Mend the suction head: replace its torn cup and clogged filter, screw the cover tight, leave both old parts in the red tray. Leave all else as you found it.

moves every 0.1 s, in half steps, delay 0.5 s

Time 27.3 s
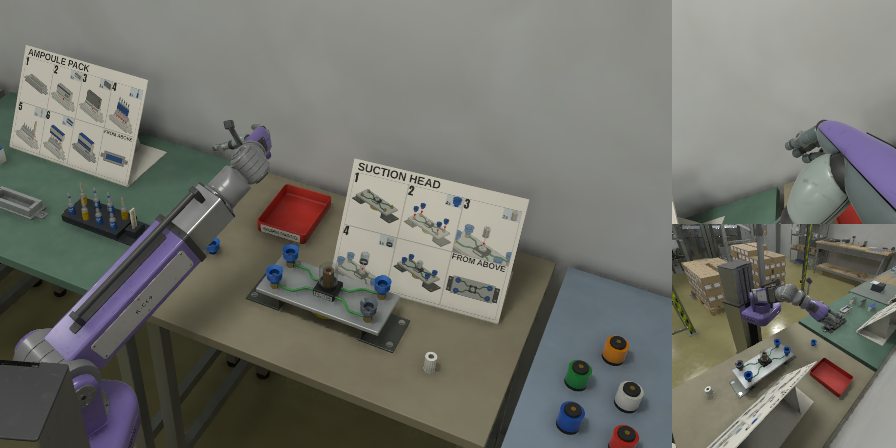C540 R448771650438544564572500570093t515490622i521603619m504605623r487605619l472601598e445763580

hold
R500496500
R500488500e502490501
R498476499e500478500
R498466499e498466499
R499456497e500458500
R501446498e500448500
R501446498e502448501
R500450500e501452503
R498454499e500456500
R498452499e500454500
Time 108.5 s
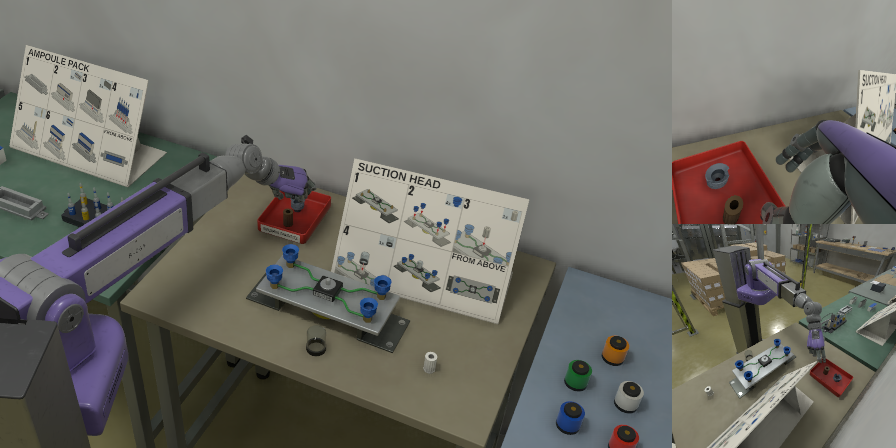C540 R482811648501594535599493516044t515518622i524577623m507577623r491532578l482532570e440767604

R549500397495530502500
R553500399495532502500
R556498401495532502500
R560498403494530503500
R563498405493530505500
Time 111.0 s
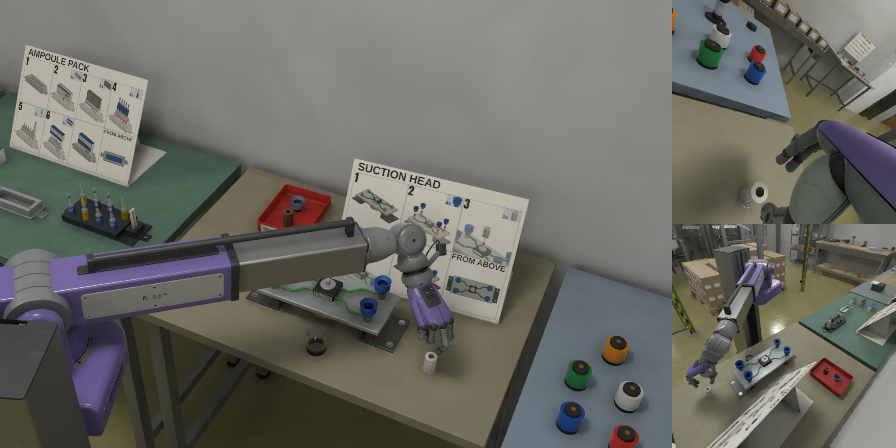C540 R561825541499600500552501414045t515518622i524577623m507577623r491532578l482532570e519771555

hold
hold
hold
R496496503
hold
hold
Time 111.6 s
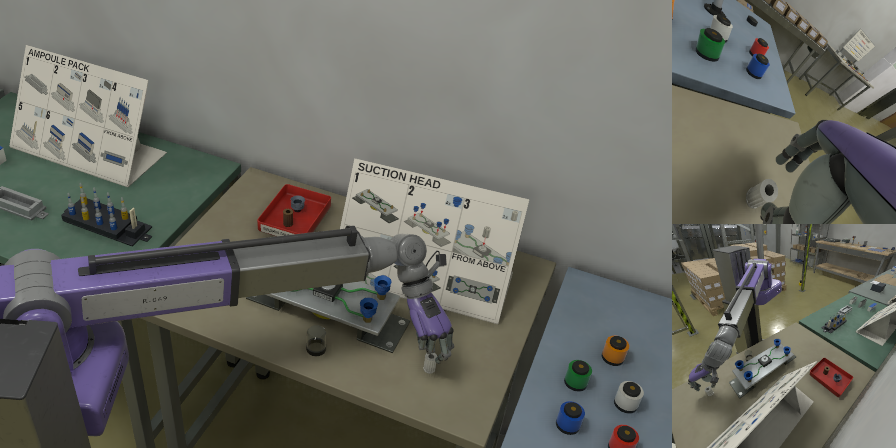C540 R561830541500600500551500414045t515518622i524577623m507577623r491532578l482532570e520777555

hold
R498510499t500504500i500497500m500497500
R496522498t501504500i500498500m500498500
R496530498t501510498i499496500m500496499r500499497l501500498
R497530501t500501500i500499500m500498500r500499500l500501501
R497530501t500504500i500498500m500497500r500499499l500501501
R497524501t500497501i501500500m500500501r500500501
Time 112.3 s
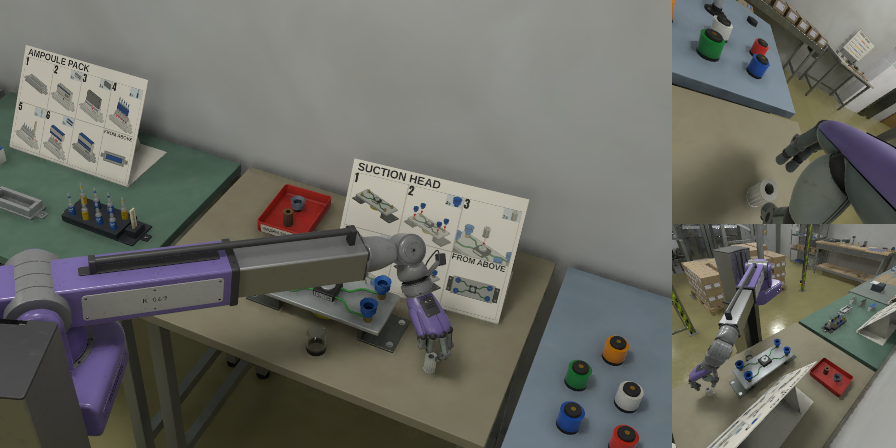C540 R561829541500600500551500414044t515518622i524577623m507577623r491532578l482532570e519777555

R498512499
Ri500501500m500501500
hold
hold
Rt500503500i500497500m500496500
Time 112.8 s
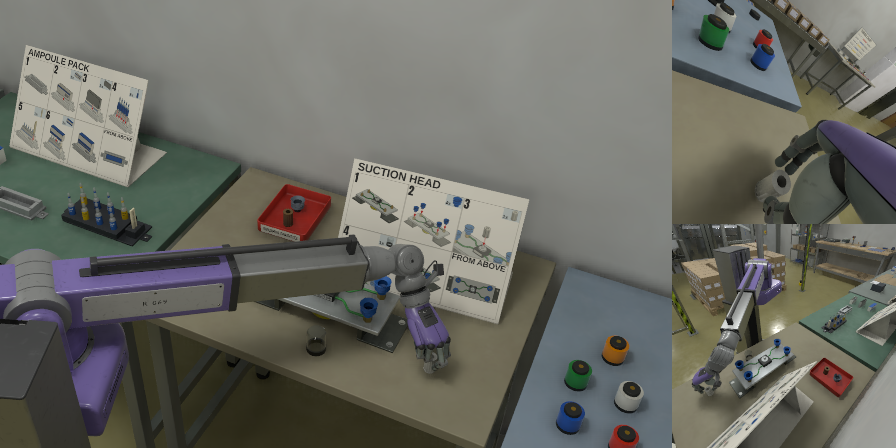C540 R560838541500600500551500414034t515525622i524573623m507573623r491531578l482532570e519783555

Rt500505500i500496500m500495500
Ri500496500m500495500
Rt500504500i500496500m500495500
Rt500504500i500496500m500495500
Ri500496500m500495500
Rt500504500i500496500m500495500
Rt499499500i500496500m499500500
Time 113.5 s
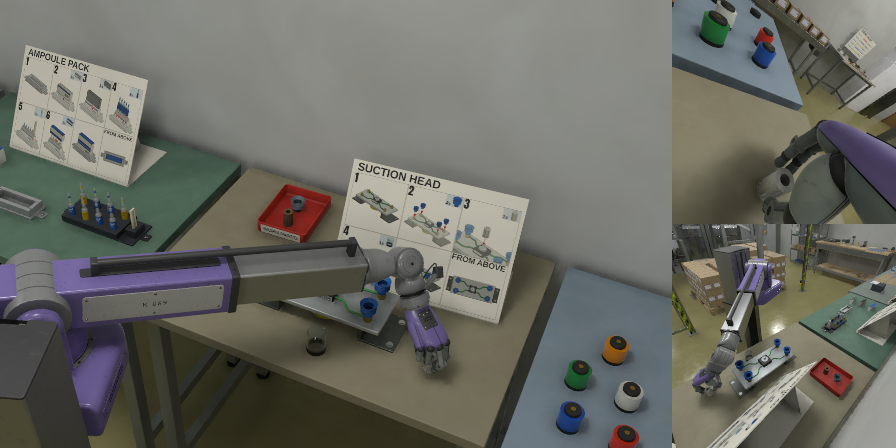C540 R560839541500600500551500414032t515525622i524571623m507570623r491531578l482533570e519785555

Ri500496500m500501500
Rt500503499i499500500m500497499
Rt501509498i499499500m500494499r500500498l501500499
Rt501511497i499498499m500494498r500499496l501499496
R499488502t501509498m500496498
